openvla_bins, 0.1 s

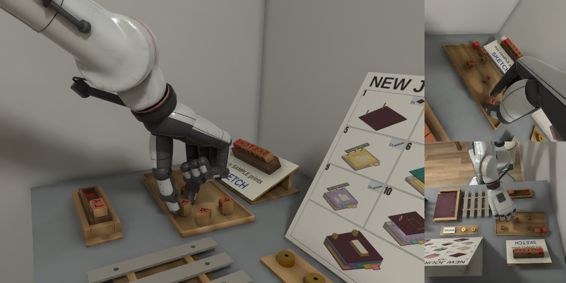R -50 101 588, 0 95 30, 59 -25 77, 8, tips 21 42 177, 23 83 179, 9 61 105, -14 57 94, -31 55 84. Base. Camera 295, 2 -96 -27

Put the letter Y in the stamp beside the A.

128 127 128 128 127 128 0 129 134 126 129 122 125 128 128 125 128 128 126 128 129 126 128 128 128
